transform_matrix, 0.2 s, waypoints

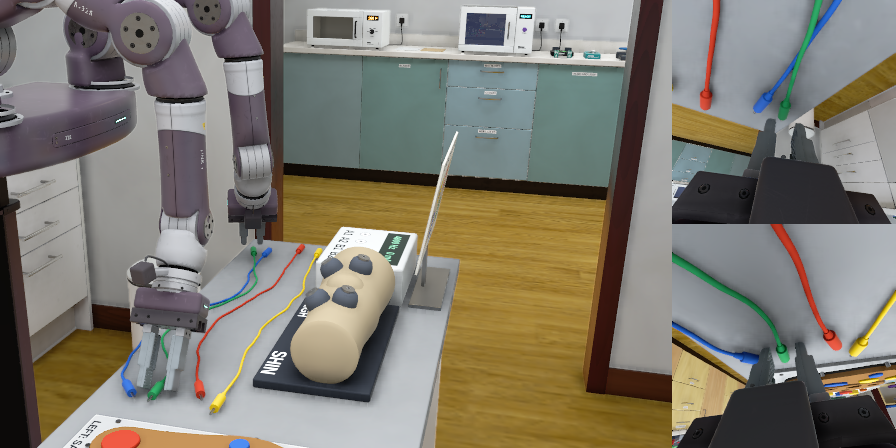R 368 -285 798, 1 -55 -83, 100 4 -1, 28. L 323 269 821, -19 51 -84, -94 -34 1, 22. Base. Camera 781 -1132 1323, -19 93 -31, 98 20 2
right matrix: -0.044 0.999 0.013 0.368 0.831 0.044 -0.554 -0.285 -0.554 -0.014 -0.832 0.798; gripper: 0.028
left matrix: 0.279 -0.942 -0.187 0.323 -0.790 -0.336 0.513 0.269 -0.546 0.005 -0.838 0.821; gripper: 0.022
base: 0.000 0.000 0.000

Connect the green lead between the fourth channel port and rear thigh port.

right matrix: -0.048 0.999 0.009 0.368 0.833 0.045 -0.551 -0.286 -0.551 -0.019 -0.835 0.794
left matrix: 0.289 -0.939 -0.185 0.321 -0.787 -0.343 0.513 0.276 -0.546 -0.003 -0.838 0.817
